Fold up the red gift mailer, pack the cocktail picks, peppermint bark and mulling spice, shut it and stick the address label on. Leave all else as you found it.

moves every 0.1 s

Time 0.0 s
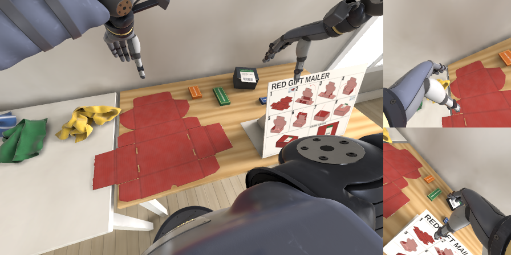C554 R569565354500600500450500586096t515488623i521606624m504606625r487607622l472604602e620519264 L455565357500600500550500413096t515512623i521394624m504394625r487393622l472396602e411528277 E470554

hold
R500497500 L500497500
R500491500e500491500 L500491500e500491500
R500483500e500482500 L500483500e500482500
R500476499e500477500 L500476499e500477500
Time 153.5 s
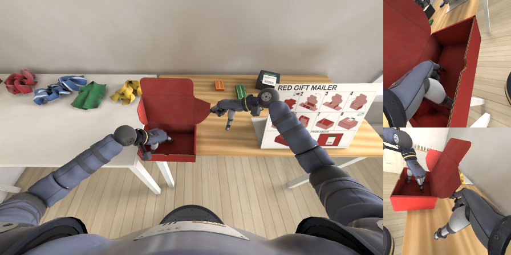C555 R526631347461591483418475552072t515488623i515605624m507543574r490540566l479540559e598609276 L464656328500600500423500436073t514513623i514395624m507456574r490460566l479461560e388610259 E500555

R500497478504491501500
R499497478506489501500 Lt501498501i501500500
R493498482508488501500 Lt502498501
R486499486511488501500
R477497491513490500500i503500500 Li502499500
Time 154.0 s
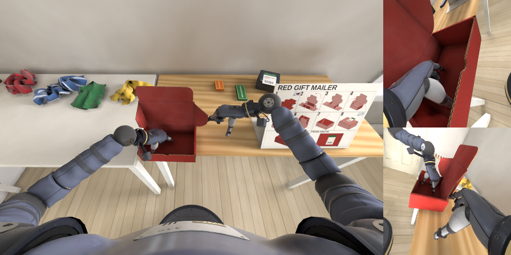C555 R524629337463592488411469533071t515488623i513604624m507543574r490540566l479540559e601611271 L464656328500600500423500436073t515513623i515395624m507456574r490460566l479461560e388610258 E500555

R471494495515494499500 Lt502497501
R470494498513502497500i504504499
R472496499509511496500i503508498 Li502499499
R476497499506516496500i503510497 Li501500500
R479497501504518496500 Li501501500
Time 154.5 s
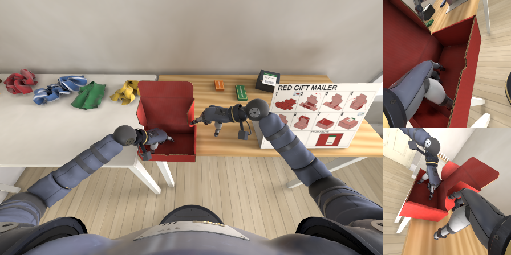C555 R511627336469595509412468534071t515488623i516604625m507543574r490540566l479540559e597614270 L464656328500600500423500436073t515513623i515394623m507456574r490460566l479461560e388610259 E500555

R479498505501519496500i501507497 Lt501497501i501503501
R478499510499520497500i500505498 Li502505501
R480501514498520497500i499504498 Li502506502
R482503514498518498500 Lt502496501i502508503
R486503512499514499500i499505498 Li502510503
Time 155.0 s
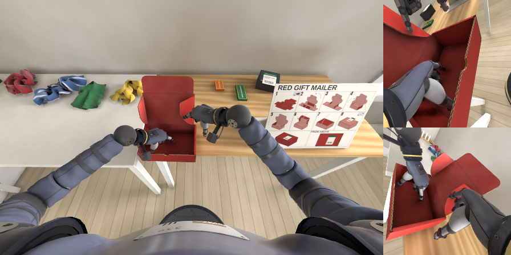C555 R501626340480596517427473562072t515488623i517605624m507543574r490540566l479540559e584620271 L464656328500600500424500436073t515513623i515395623m507456574r490460566l479461560e388610259 E500555

R491504509500510499500i499505498 Li502512503
R496503506500506499500 Li501513504
Ri499502499 Lt501494502i501514504
Ri498501499
Li501513503
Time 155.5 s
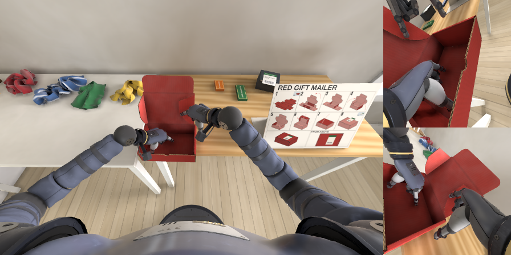C555 R499627342482597519433474569073t515488623i516609622m507543574r490540566l479540559e579622271 L464656328501600500424501436073t515514622i515396624m507456574r490460566l479461560e388610259 E500555

R500502502i498500500 Lt502493502
Ri499499500 Lt502493501
Ri499498501 Lt502494501
hold
Ri499498501 Lt501495501
Ri499498501
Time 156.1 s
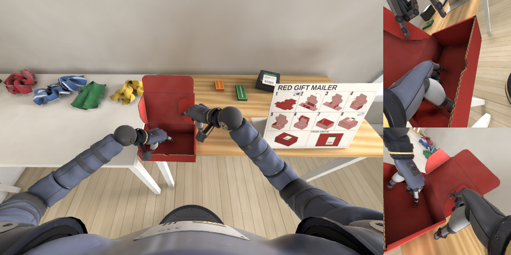C555 R499627342482597519433474569072t515488623i515607623m507543574r490540566l479540559e580622271 L464656328500600500423500436071t516512622i515396624m507456574r490460566l479461560e388610259 E500555

Ri499498501
hold
R500501501
R502501499500498501500
R509500494500492501500
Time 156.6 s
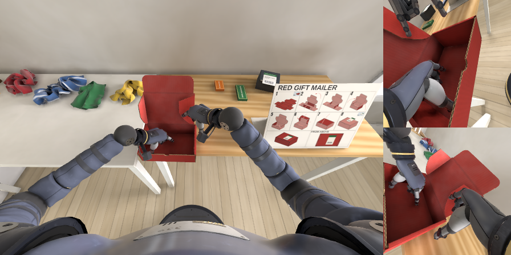C555 R499627341481596519431473567071t515488623i514604624m507543574r490540566l479540559e580622271 L464656328500600500423500436071t516512622i515396624m507456574r490460566l479461560e388610259 E500555

R516498489501486502500i500502499
R521497488502482503500 Lt500496501
R524499490502481503500i501503499e535485492
R526500496501483503500i501505498
R527502501501486503500 Li502512503
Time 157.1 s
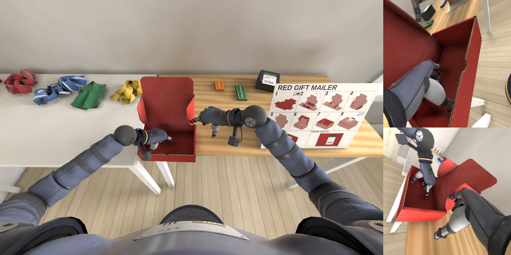C555 R511626335471595515416468543070t515488623i515603625m507543574r490540566l479540559e597615267 L464656328500600500424500436071t515512622i515396624m507456574r490460566l479461560e388610259 E500555

R527503505501487503500i500503499
R527503508500488501500
R525503513500488500500
R521505517499489500500
R513504514499492500500
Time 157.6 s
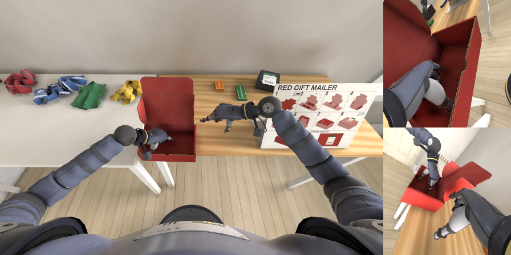C555 R524628340467594509409466524072t515488623i515605624m507543574r490540566l479540559e605608269 L464656328500600500424500435070t515512623i515396624m507456574r490460566l479461560e388610259 E500555

R505502507
hold
hold
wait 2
R499502503
Lt499496500
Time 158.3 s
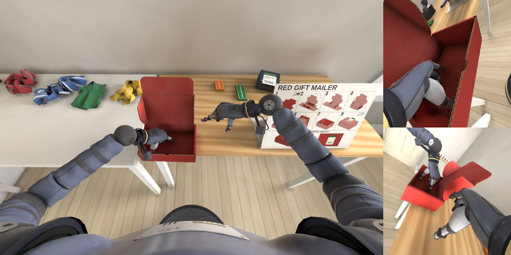C555 R524628341467594508409466523072t515488623i515605624m507543574r490540566l479540559e604608270 L464656328500600500424500435070t516512623i515396624m507456574r490460566l479461560e388610259 E500555

hold
hold
Lt499495501
hold
hold
hold
hold
Lt500496501
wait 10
Lt500497500
hold
Lt500496501
Lt500497501
hold
Li501512503
hold
Lt500496501
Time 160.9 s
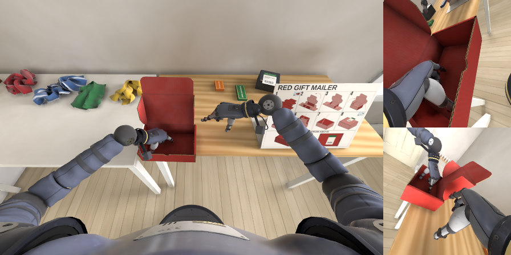C555 R524628341467594508409466523072t515488623i515605624m507543574r490540566l479540559e604608270 L464656328500600500424500436070t515511622i515397624m507456574r490460566l479461560e388610259 E500555

hold
hold
hold
hold
hold
Lt501497500
hold
hold
Lt501496501
Li502512503
hold
hold
hold
hold
hold
hold
Lt500496501
hold
hold
hold
Li501512503
hold
hold
Lt500497500
hold
Lt500496501
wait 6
Lt501497500
hold
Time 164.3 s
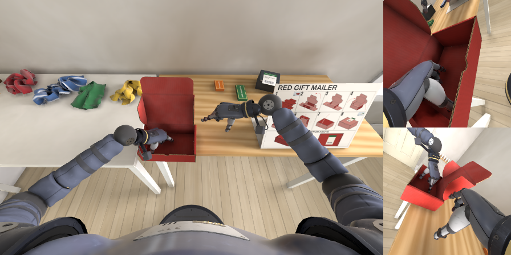C555 R524628341467594508409466523072t515488623i515605624m507543574r490540566l479540559e604608270 L464656328500600500424500436070t515511622i515397624m507456574r490460566l479461560e388610259 E500555

R500501501500501500500 L497511498
R507498498499505499500 L498503499497498502500t501496501
R515495495498510497500 L498493500498496502500
R520492491497514495500 L500490502499493501500t500498501
R521490489497515495500 L503492503500489500500t499502501
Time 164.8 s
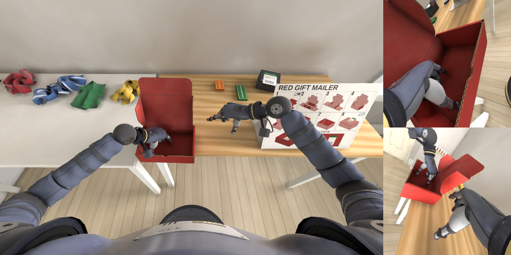C556 R531625337473596510412472538072t515488623i515605624m507543574r490540566l479540559e610606265 L464653328500600499429499430061t516508623i516408627m507456574r490460566l479461560e388610258 E500555

R522490489497515495500 L505496503500485500500t499504500i499491498
R522490490497515495500 L506498505501482500500i499487497
R522490490497515495500 L507500506501480499500i499489497
R522491490497515495500 L507501505501480499500
R521491490497515495500 L508500505502481500500
